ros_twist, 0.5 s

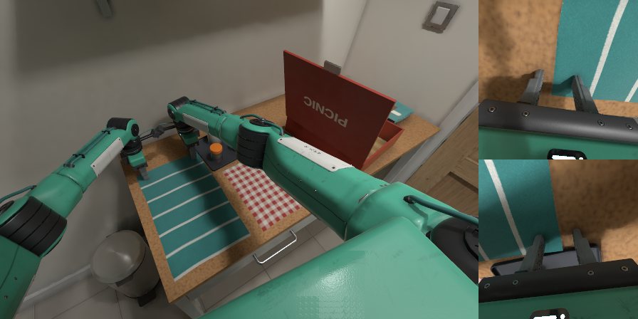R 785 -110 15, -3 0 -100, 99 12 -3, 43. L 757 82 13, -3 0 -100, -99 -11 3, 43. Base. Head -24 48. Camera 128 -32 680, 61 -27 -75, -41 -91 0

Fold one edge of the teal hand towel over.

right_twist: {linear: {x: -0.001, y: 0.001, z: -0.010}, angular: {x: 0.00, y: 0.00, z: 0.00}}
right_gripper: {position: 0.043}
left_twist: {linear: {x: -0.002, y: 0.000, z: -0.001}, angular: {x: 0.00, y: 0.00, z: 0.00}}
left_gripper: {position: 0.044}
cmd_vel: {linear: {x: 0.000, y: 0.000}, angular: {z: 0.000}}
head: {pan: 0.00, tilt: 0.00}
